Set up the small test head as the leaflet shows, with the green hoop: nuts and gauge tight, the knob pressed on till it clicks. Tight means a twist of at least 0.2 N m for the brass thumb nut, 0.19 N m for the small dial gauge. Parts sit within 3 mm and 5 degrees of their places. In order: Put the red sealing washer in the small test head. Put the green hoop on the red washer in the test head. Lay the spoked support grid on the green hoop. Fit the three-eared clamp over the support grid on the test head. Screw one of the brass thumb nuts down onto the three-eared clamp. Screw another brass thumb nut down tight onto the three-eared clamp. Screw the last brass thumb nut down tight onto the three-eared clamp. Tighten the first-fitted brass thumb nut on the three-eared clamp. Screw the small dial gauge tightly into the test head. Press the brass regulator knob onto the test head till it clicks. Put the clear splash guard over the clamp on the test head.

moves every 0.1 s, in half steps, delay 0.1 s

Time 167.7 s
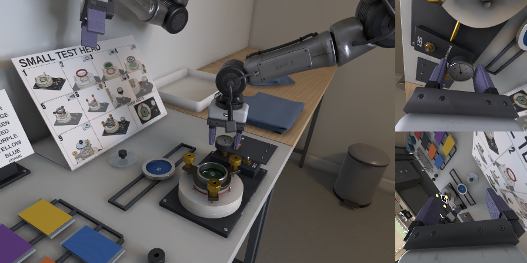C529 R437542432504584446455550574094e477535519 L524601413500600501401500514055e593513400

hold
hold
hold
L497500500500500500500
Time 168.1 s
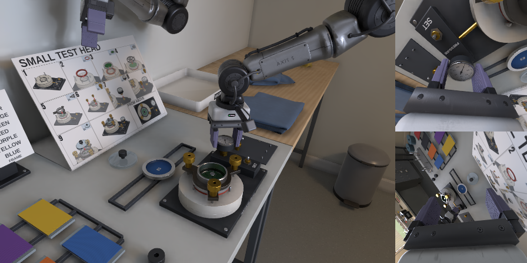C529 R437542432503584446455550574094e477535519 L524601414500600500402500483049e593511410

hold
hold
L497500500500546500505
L497500500500592500500
L497500500500614500500e483524368
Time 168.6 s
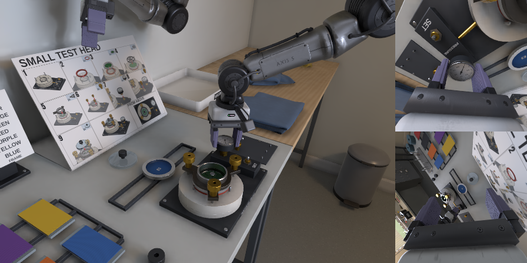C529 R437542432503584446455550574094e477535519 L524601414500600500400500493049e593512407

L497500500500614500500
L497500500500616500500
L497500500500616500500e446520383
L497500500500616500500
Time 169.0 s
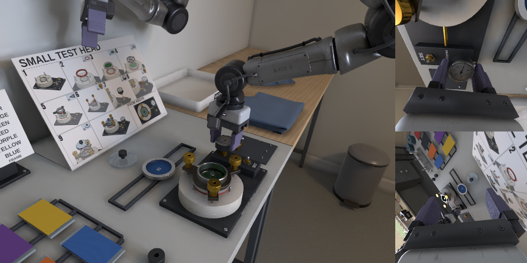C529 R437542432503584446455550574094e477535519 L524601413500600500420500560049e589516381

L496500499500614500500
L494500501500614500500
L494500501499616502500
L494500501499616502500
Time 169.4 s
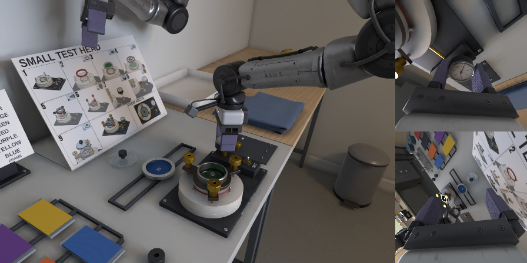C529 R437542432503584446455550574094e477535519 L524601413500600500489500599049e576519361

L494500501499614502500
L494500501499616502500e421510449
L496500502499616502500
L496500502499616502500
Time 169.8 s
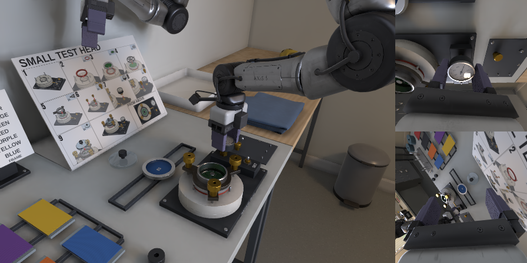C529 R437542432503584446455550574094e477535519 L524601413500600500573500568049e560521348

L495500504499616502500
L495500504502616501500
L495500504502614501500
L496500505502614501500
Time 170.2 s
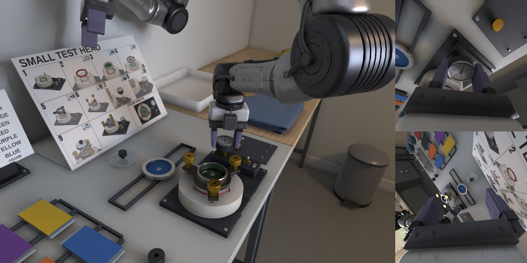C529 R437542432503584446455550574094e477535519 L524601413501600500600499503049e546522342

L498500503502616501500
L498500503502616501500
L498500503502616501500
L498500503502614501500
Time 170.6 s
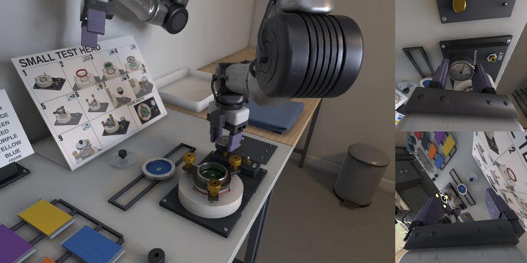C529 R437542432503584446455550574094e477535519 L524601413500600500562500422049e532523339

L498500503502614501500e426498501
L499500504500616500500
L499500504500616500500
L499500502500616500500
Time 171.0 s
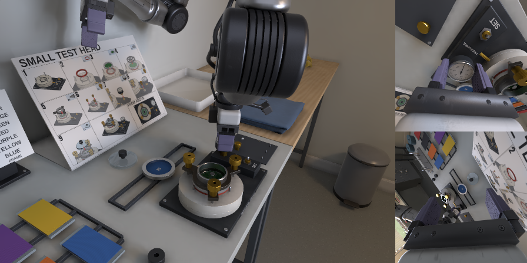C529 R437542432503584446455550574094e478535520 L524601413500600500496500400049e517523339

L499500502500616500500
L499500502500614500500
L499500502500610500500
L499500502500590500500
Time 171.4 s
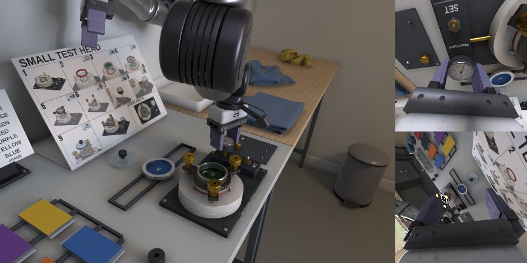C529 R437542432503584446455550574094e478535520 L524601414500600500418500443049e502522342

L499500502500564500500
L500500497500540500500
L498500496498524499500
L498500496497514500500
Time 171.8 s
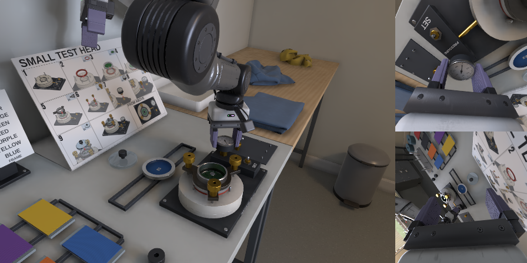C529 R437542432503584446455550574094e478535520 L524601414500600501401500487049e493521346

L497500498499508502500
hold
hold
L497500498499502502510
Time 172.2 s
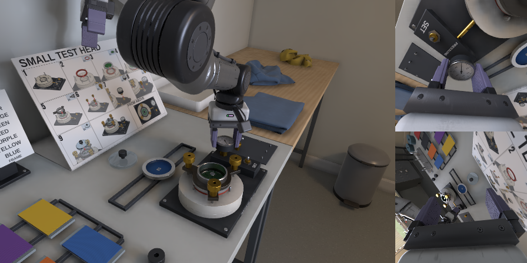C529 R437542432503584446455550574094e478535520 L524601414500600500400500492049e491521347

L497500498499502502509
hold
hold
hold
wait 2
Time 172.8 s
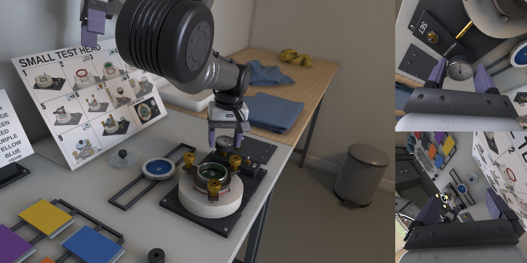C529 R437542432503584446455550574094e478535520 L523601414500600500400500493058e491521347

hold
hold
hold
L503500500
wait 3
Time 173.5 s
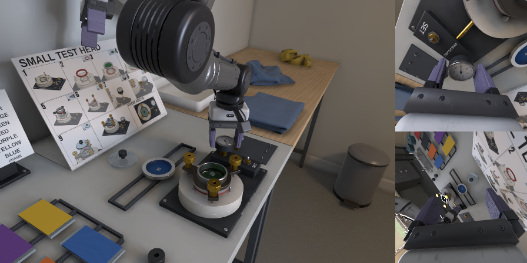C529 R437542432503584446455550574094e478535520 L524601414500600500400500493058e491521347

L498496499500474500500
L500488500500442500500
L503482500500414500500
L502480501500398500476
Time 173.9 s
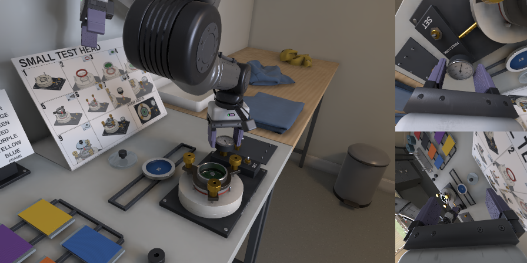C529 R437542432503584446455550574094e478535520 L524600413500600500404500474058e495521344

L500480500500390500500
L502480504502388501500
L505484509502386501500
L509490515500386500500
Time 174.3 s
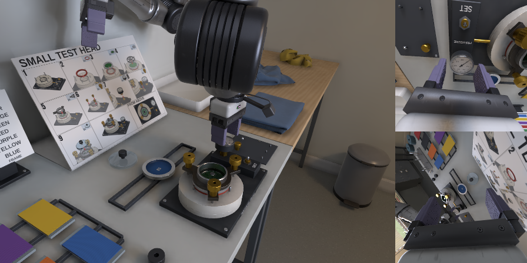C529 R437542432503584446455550574094e478535520 L524596414500600500449500414058e510521338

L511494519500386500500
L513496520499386502500
L513498520499388502500
L513500520500388500500
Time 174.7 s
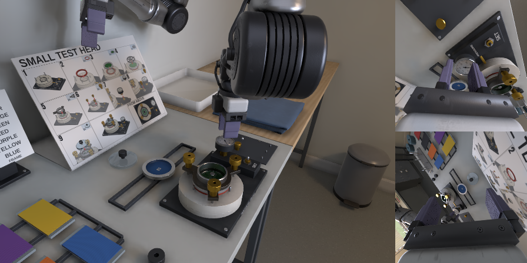C529 R437542432504584446455550574094e478535520 L526594417500600500530500405034e527523339

L513500520500386500500
L514498518500386500500
L514500518502388501500
L511500519500388503500
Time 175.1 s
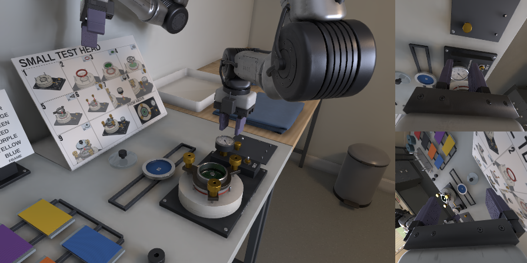C529 R437542432504584446455550574094e478535520 L529594421501600500590499457034e543525344

L513502520499386502500
L514502521500386500500e575496543
L514504518500386500500
L512504517500386500500
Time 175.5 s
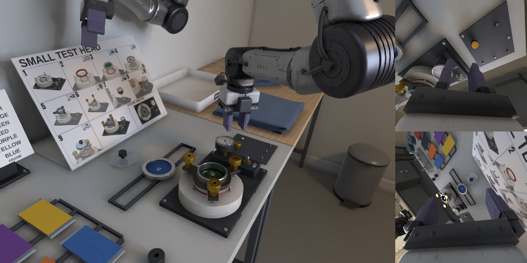C529 R437542432504584446455550574094e478535520 L531594425500600500593500537034e560524352

L514506518500388500500
L513506520500388500500
L511508519500386500500
L509510517499388502500
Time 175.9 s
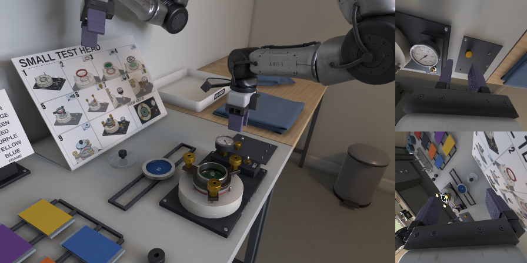C529 R437542432504584446455550574094e477535519 L534595429500600500536500593034e576521365

L511514516499388502500e564470584
L510516513500388500500e556470588
L505518509502388501500e548468595
L504520508500394500500e540470596
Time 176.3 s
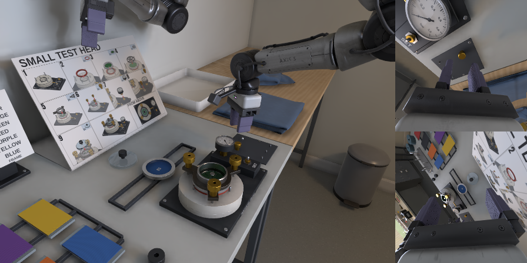C529 R437542432504584446455550574094e478535520 L536598432500600500456500590034e590515383

L504524505500424500500e520482573
L502528501499458502500e504496541
L498518499499482502500
hold
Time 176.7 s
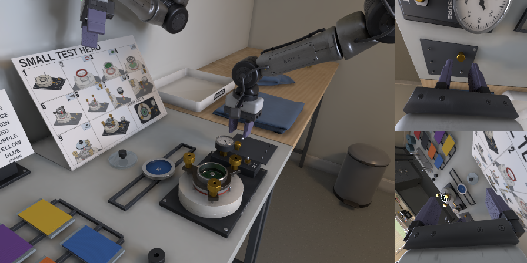C529 R437542432503584446455550574094e477535519 L537603433500600500415500552034e595511398

hold
hold
L500520500
L497538500
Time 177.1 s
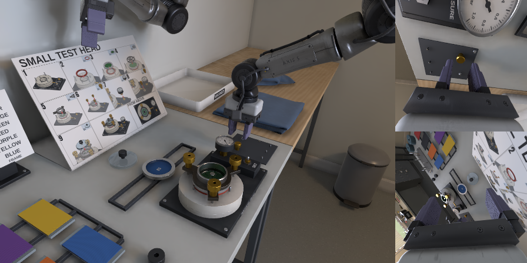C529 R437542432503584446455550574094e477535519 L537604433500600500413500550034e595511399

L497544500
L497542500
L500532500
L500520500
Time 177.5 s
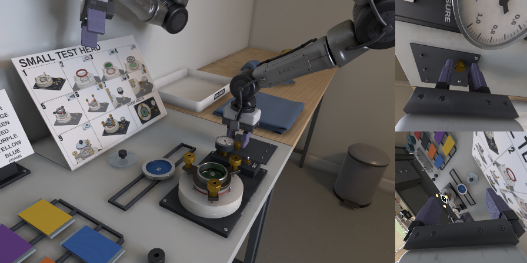C529 R437542432503584446455550574094e477535519 L537613433500600500413500550034e591515400

L500510500
hold
hold
L500500500500500500466
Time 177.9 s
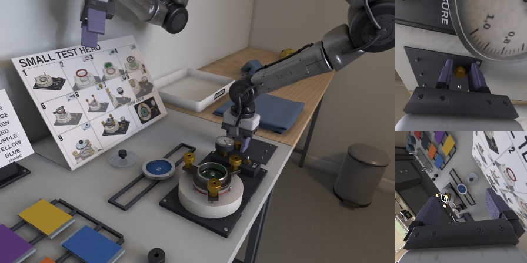C529 R437542432503584446455550574094e477535519 L536616433500600500413500550034e590517401

hold
hold
hold
hold
hold
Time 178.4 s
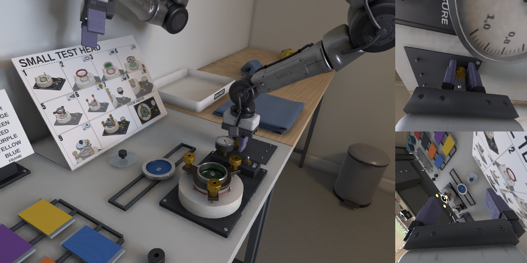C529 R437542432503584446455550574094e477535519 L537616433500600500413500550019e590516401

hold
hold
L499474502
L498446496e523478487
L501426476e533466467
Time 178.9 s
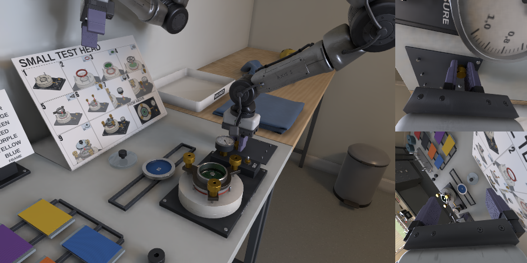C529 R437542432503584446455550574094e477535519 L537614433500600500413500550018e591516401

L506422446
L510432422
L511448407
L508466400
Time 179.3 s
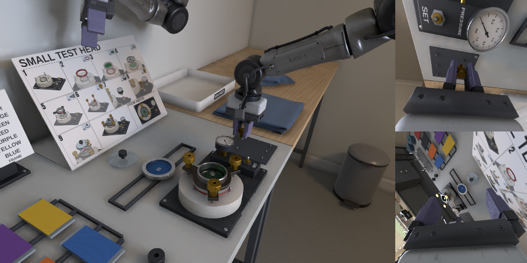C529 R437542432504584446455550574094e478535520 L537599424500600500413500550018e598508391

L509484403e505474415
L506512434
L502530468
L499526494
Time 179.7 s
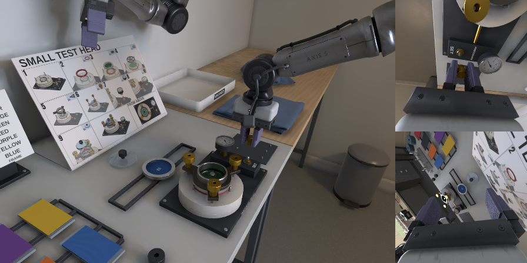C529 R437542432503584446455550574094e478535520 L539595405500600500413500550018e599503376

L501510498
hold
hold
L499512502
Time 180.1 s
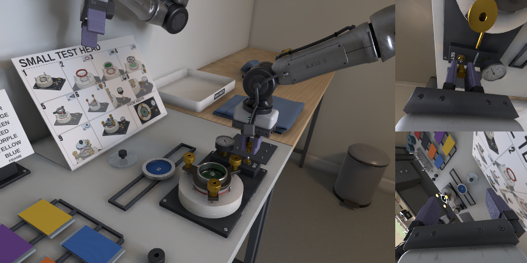C529 R437542432503584446455550574094e477535519 L539598404500600500413500550018e598504375

L500524500
L502524501
L502518501
L500512500
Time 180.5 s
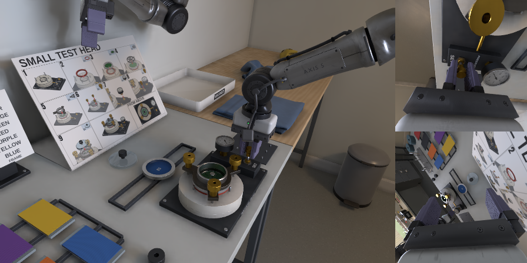C529 R437542432503584446455550574094e477535519 L539602404500600500413500550018e597506376

L500510500
L500510500
L500508500
L500506500
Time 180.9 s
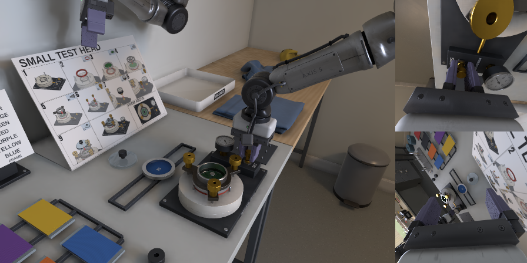C529 R437542432503584446455550574094e477535519 L539605404500600500413500550018e596507377

L500508500
L500512500
L500514500
L500518500
L502520501
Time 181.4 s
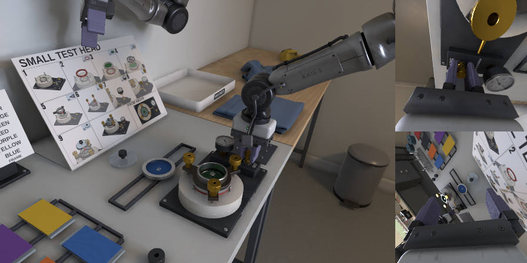C529 R437542432503584446455550574094e478535520 L539605404500600500413500550018e596507377

L502522501
L502526501
hold
L502524501
L502516501
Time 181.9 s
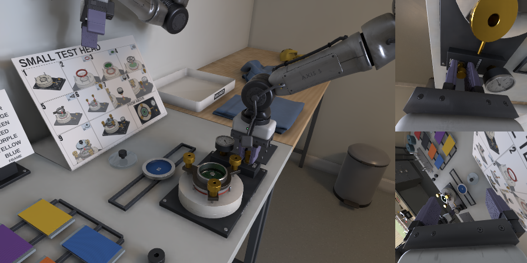C529 R437542432503584446455550574094e478535520 L539605404500600500413499550018e596507377

L502506501
L502504501
hold
hold
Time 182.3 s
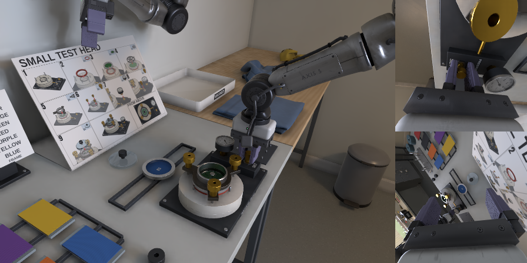C529 R437542432503584446455550574094e477535519 L539605404500600500413500550018e596507377

hold
L502500501500500500509
L502496501
L502492501
L502488501
L502488501500500500509
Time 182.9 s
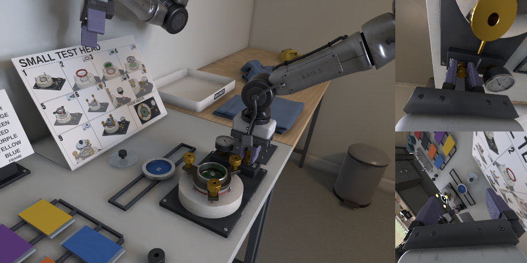C529 R437542432503584446455550574094e477535519 L539605404500600500413500550020e596507377

L500488500
L500490500500500500509
hold
hold
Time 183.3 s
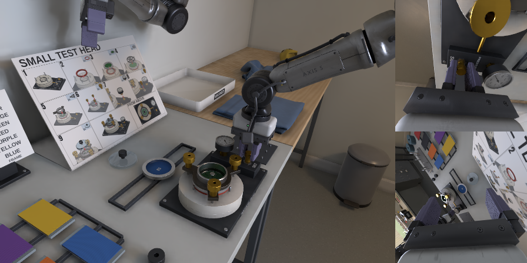C529 R437542432503584446455550574094e477535519 L539603405500600500413500550020e597506377

hold
hold
L500500500500500500510
L500500500500500500508
hold
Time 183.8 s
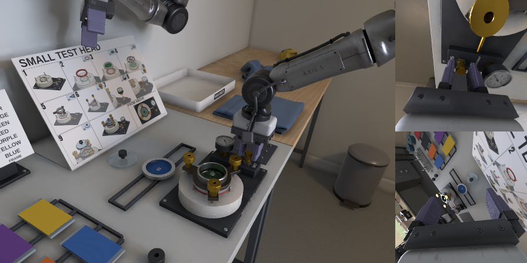C529 R437542432503584446455550574094e477535519 L539603405500600500413500550029e597506377

hold
hold
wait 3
L497474500500502500500e504490485
L487450500500504500512
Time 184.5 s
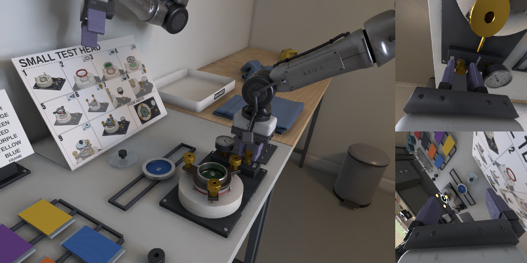C529 R437542432503584446455550574094e477535519 L539603405500600500413500550027e597506377

L455444503500510500500
L421456510500516500500
L396468514500520500500
L395478512500520500500e431568495
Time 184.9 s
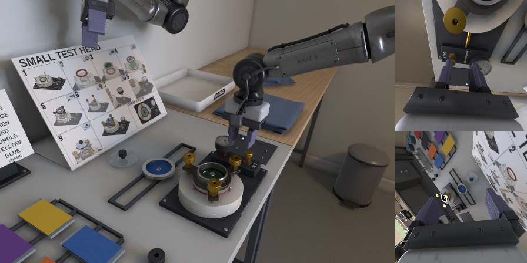C529 R437542432503584446455550574094e478535520 L530593405500600500417500556039e595508374

L393486511500520500500e420572496
L393492511500520500500e414570500
L392496513500518500500e410566506
L392498513500518500500
